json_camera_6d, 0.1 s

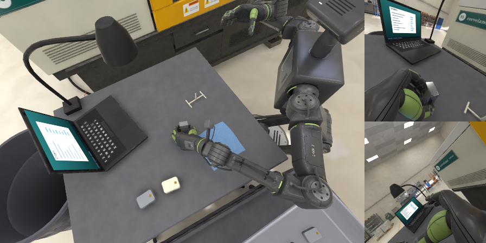R 220 -380 686, -52 82 -25, -85 -51 10, 96, tips 15 -12 123, 21 106 124, 4 106 125, -13 107 122, -28 104 102. L 8 27 741, -3 -42 91, 99 -15 -4, 33, tips 15 -23 124, 21 -70 125, 4 -70 126, -13 -65 122, -28 -66 109. Camera 1746, -11 -45 -89
{"right": {"position": [0.220, -0.380, 0.686], "rotation": [0.048, -0.259, -0.965, -0.852, -0.515, 0.095], "gripper": 0.096, "thumb": [0.015, -0.012, 0.123], "index": [0.021, 0.106, 0.124], "middle": [0.004, 0.106, 0.125], "ring": [-0.013, 0.107, 0.122], "little": [-0.028, 0.104, 0.102]}, "left": {"position": [0.008, 0.027, 0.741], "rotation": [-0.151, -0.896, -0.418, 0.988, -0.150, -0.035], "gripper": 0.033, "thumb": [0.015, -0.023, 0.124], "index": [0.021, -0.070, 0.125], "middle": [0.004, -0.070, 0.126], "ring": [-0.013, -0.065, 0.122], "little": [-0.028, -0.066, 0.109]}}

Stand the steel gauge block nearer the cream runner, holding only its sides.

{"right": {"position": [0.220, -0.380, 0.686], "rotation": [0.050, -0.259, -0.964, -0.852, -0.515, 0.095], "gripper": 0.096, "thumb": [0.015, -0.012, 0.123], "index": [0.021, 0.106, 0.124], "middle": [0.004, 0.106, 0.125], "ring": [-0.013, 0.107, 0.122], "little": [-0.028, 0.104, 0.102]}, "left": {"position": [0.008, 0.028, 0.739], "rotation": [-0.152, -0.895, -0.420, 0.988, -0.152, -0.034], "gripper": 0.044, "thumb": [0.015, -0.015, 0.124], "index": [0.021, -0.078, 0.125], "middle": [0.004, -0.079, 0.126], "ring": [-0.013, -0.074, 0.122], "little": [-0.028, -0.077, 0.109]}}
